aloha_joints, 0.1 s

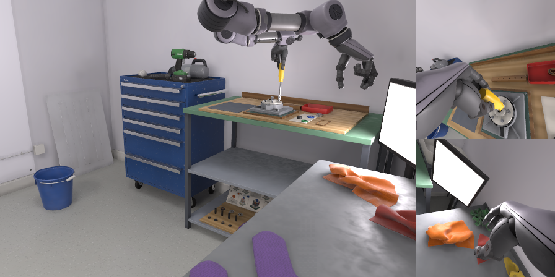R joints -21 28 114 11 -56 26, 380 -400 1120, 0 0 -100, 98 -18 0, 53, tips 15 13 124, 24 81 125, 5 81 126, -11 40 66, -27 38 59. L joints 6 2 87 -35 -85 83, 456 386 1111, 5 0 -100, -15 -99 0, 21, tips 15 -25 124, 22 -61 126, 5 -62 124, -12 -43 55, -28 -40 51. Torso joints 795. Base. Camera -215 -1330 1243, 15 95 -29, 99 -15 1
[0.108, 0.030, 1.521, -0.606, -1.486, 1.445, 0.22, 0.015, -0.025, 0.124, 0.022, -0.061, 0.126, 0.005, -0.062, 0.124, -0.012, -0.043, 0.055, -0.028, -0.040, 0.051, -0.374, 0.487, 1.997, 0.185, -0.984, 0.451, 0.55, 0.015, 0.013, 0.124, 0.024, 0.081, 0.125, 0.005, 0.081, 0.126, -0.011, 0.040, 0.066, -0.027, 0.038, 0.059, 0.795, 0.000, 0.000, 0.000]

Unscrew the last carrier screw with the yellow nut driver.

[0.275, 0.009, 1.293, -0.625, -1.758, 1.894, 0.06, 0.020, -0.063, 0.108, 0.020, -0.042, 0.117, 0.005, -0.041, 0.113, -0.012, -0.043, 0.055, -0.027, -0.040, 0.051, -0.375, 0.492, 1.999, 0.189, -0.984, 0.454, 0.55, 0.015, 0.012, 0.124, 0.024, 0.081, 0.125, 0.005, 0.081, 0.126, -0.011, 0.040, 0.066, -0.027, 0.038, 0.059, 0.795, 0.000, 0.000, 0.000]
